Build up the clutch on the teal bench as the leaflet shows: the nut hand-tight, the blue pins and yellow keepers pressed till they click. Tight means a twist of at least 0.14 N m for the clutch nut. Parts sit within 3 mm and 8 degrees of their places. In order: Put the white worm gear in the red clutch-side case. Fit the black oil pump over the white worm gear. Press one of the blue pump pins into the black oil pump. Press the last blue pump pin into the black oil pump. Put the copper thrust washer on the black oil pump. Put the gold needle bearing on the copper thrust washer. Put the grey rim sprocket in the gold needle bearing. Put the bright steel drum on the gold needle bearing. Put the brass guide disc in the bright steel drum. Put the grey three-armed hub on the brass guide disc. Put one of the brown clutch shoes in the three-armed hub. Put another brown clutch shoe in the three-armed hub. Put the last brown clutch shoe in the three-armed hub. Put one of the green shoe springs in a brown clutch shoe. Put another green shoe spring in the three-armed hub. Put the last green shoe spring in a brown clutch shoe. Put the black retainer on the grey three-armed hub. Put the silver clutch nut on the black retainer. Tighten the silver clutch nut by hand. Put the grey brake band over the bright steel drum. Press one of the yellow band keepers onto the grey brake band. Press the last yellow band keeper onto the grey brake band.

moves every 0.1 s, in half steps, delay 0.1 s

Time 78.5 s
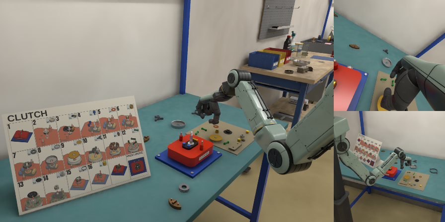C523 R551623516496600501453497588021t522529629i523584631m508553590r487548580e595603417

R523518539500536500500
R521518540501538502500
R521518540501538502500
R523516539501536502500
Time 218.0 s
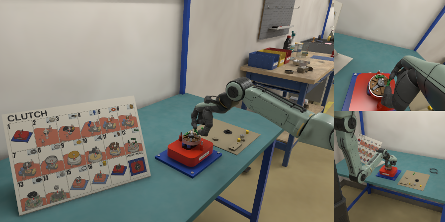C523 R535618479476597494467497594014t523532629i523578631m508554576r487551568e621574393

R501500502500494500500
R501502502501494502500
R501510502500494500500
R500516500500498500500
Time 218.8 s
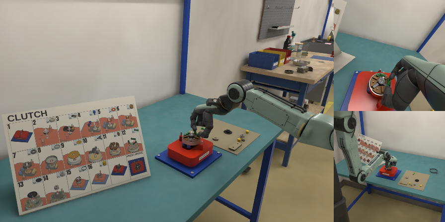C523 R535620479476597493463497593014t523532629i523578631m508554576r487551568e621574393

Rt500503498i501496498
R500502500t500499500i500499500
Ri500501500
hold
Rt500499500i500502500m500500501r500500501
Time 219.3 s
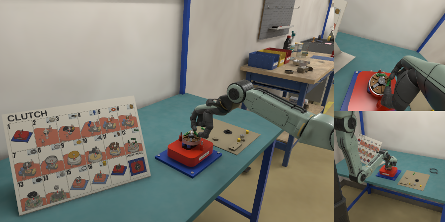C523 R535621479476597493463497593015t523532629i523578631m508554576r487551568e621574393

Ri500503500m500499506r500498506
Rm500500507r500499506
Ri500501499m500500507r500499507
Rt500501499m500500507r500499506
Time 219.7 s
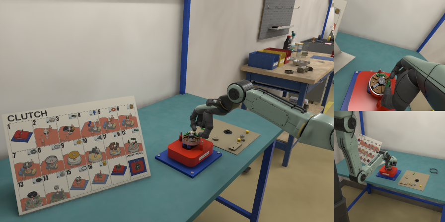C523 R535621479476597493463497593017t523531629i523581631m508553583r487549574e621574393

Rm500499506r500499505
hold
hold
R500492500r500500501
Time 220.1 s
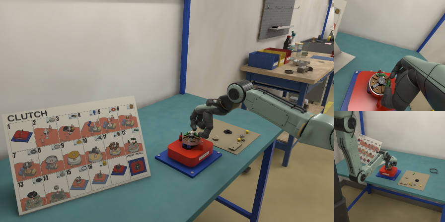C523 R535621479476597493463497593016t523532628i523581630m508552589r487548579e621574393

R500482503t499498500i499502500
R505470515500496497500t499495500i499505500
R509466532502494493500
R514488554504490489500t500497500
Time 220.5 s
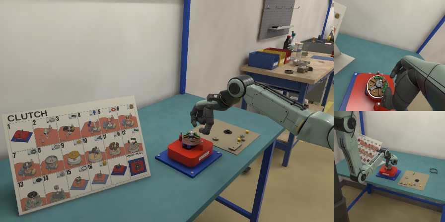C523 R536615483478597494460497592022t522528628i522585630m508552589r487548580e620574396

R520514572507488486500
R522528584507486486500
R523534588508484485500
R525536587510486484500
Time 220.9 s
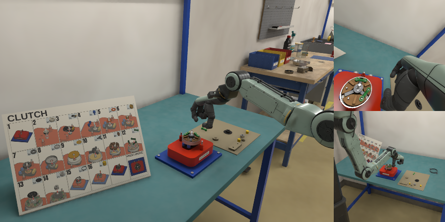C523 R541620501489599497450498587023t522527628i522586630m508552589r487548580e614571408

R525536587511486485500
R525536587512484487500
R525536587512484487500
R525538587511486485500
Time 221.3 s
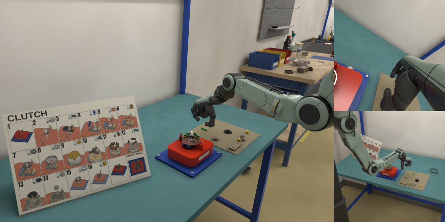C523 R546629521500600504440497580023t522527628i522586630m508552589r487548580e609566422

R525538584512486487500
R520540570512488490500
R516540552509492492500
R508532530506494495500
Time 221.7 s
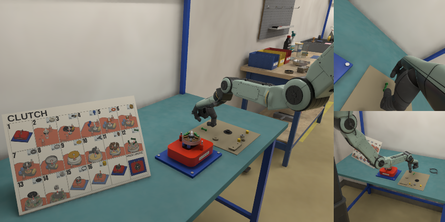C523 R551637536508599510433498574023t522527628i522586630m508552589r487548580e606560434

R505522515
R501512504
hold
hold
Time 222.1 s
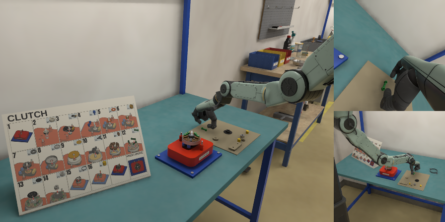C523 R552640539509599512431497573023t522527628i522586630m508552589r487548580e604555440

hold
hold
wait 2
R500510500
R500520500
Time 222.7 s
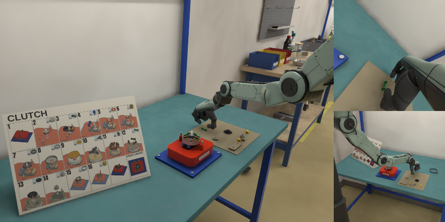C523 R552641539509599512431497573023t522527628i522586630m508552589r487548580e604555440

R500522500
R500516500
R500508500
hold
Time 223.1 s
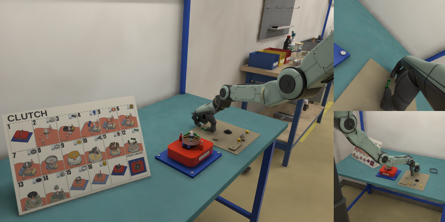C523 R552645539509599512431497573023t522527628i522586630m508552589r487548580e603554442

hold
Rt500501500i500498500
Rt500505500i500495500
hold
Ri500495500
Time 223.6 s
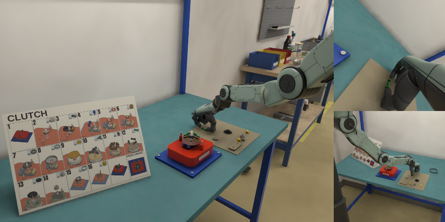C523 R552645539509599512431497573018t522530628i523582630m508552589r487548580e603554442

Rt500502500i500495500
Ri500495500
Rt500502500i500495500
Rt500500499i500499499
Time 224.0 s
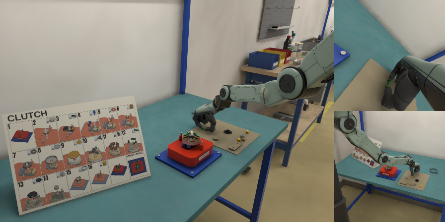C523 R552645539509599512431497573014t522531629i523577631m508552589r487548580e603554442

Rt501503499i501497498m500500498r500500498
Rt501506498i501494497m500500496r500500496
Rt501506498i501493497
Rt500507497i501491497m500500496r500500496
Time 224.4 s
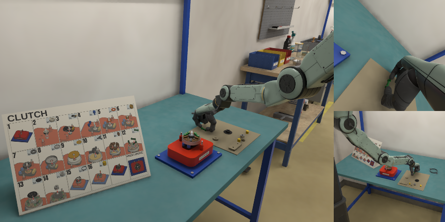C523 R552645539509599512431497573014t523532629i523578631m508552586r487548577e603554442

Rm500500496r500500497
Rm500500496r500500497
Rm500500496r500501497
R500500500
